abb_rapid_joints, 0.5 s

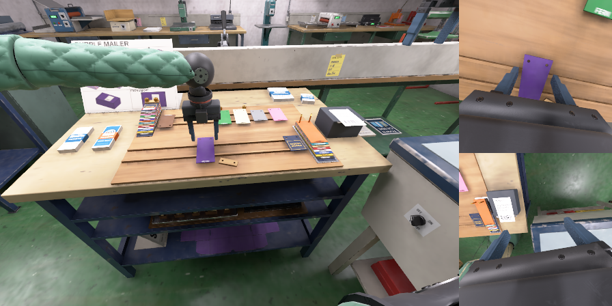R joints 0 113 14 91 114 -102 7, 599 -718 308, 0 0 -100, 0 -100 0, 110. L joints 106 24 -100 111 103 -82 77, 648 -62 46, 0 0 -100, -14 -99 0, 66. Torso joints 472. Camera 142 -25 400, 74 -18 -65, -24 -97 0
T_ROB_R: MoveAbsJ [0.4,112.8,14.1,91.4,113.6,-102.5,6.9], vmax, fine, tool0;
T_ROB_R: g_MoveTo 110.0;
T_ROB_L: MoveAbsJ [106.4,24.4,-99.5,111.3,102.7,-82.2,76.7], vmax, fine, tool0;
T_ROB_L: g_MoveTo 66.3;
Set_torso [471.6];

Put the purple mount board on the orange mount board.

T_ROB_L: MoveAbsJ [105.2,24.4,-100.2,111.7,101.2,-81.4,77.1], vmax, fine, tool0;
